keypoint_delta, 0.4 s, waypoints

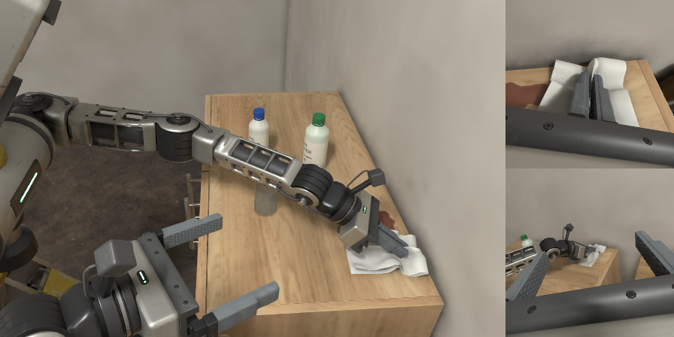R -16 360 318, 85 7 53, 53 -1 -85, 110. L 276 592 542, 81 54 -24, -28 0 -96, 5. Camera 610, 0 60 80, 100 0 0

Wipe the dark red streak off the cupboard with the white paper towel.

R500500500 L500497540494514515491513516
